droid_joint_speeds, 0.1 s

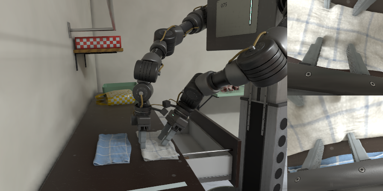R joints 70 -14 -122 32 -57 8 -18, 591 -24 814, 7 -2 -100, 30 95 1, 48. L joints 55 12 -103 89 -29 -59 118, 509 1 817, 56 -18 -81, -29 -96 0, 48. Torso joints 861. Base. Camera 896 662 1162, -42 -89 -20, -90 43 -4

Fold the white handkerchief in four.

[0.01, 0.01, 0.01, 0.03, -0.01, -0.02, 0.01, 0.56, 0.00, 0.00, 0.00, 0.01, 0.00, -0.01, 0.00, 0.57, -0.001, 0.000, 0.000, 0.00]
